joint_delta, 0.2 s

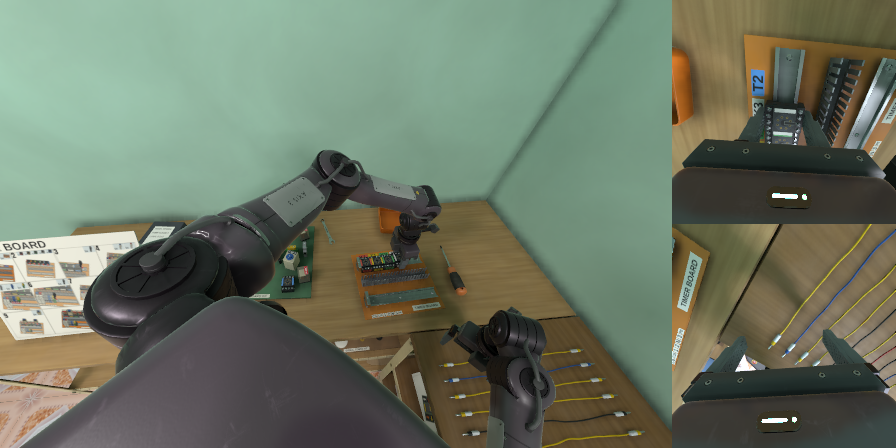R joints 0 -2 -16 103 -9 -104 25, 432 -102 60, 0 0 -100, 0 -100 0, 110. L joints 81 18 -117 52 -60 11 -90, 592 192 29, 0 0 -100, -63 -78 0, 51. Torso joints 803. Base. Head 43 48. Camera 114 55 712, 49 46 -75, 68 -73 0

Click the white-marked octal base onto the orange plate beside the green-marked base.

R500500500499500500500500 L492492497484505503496490 B500500500
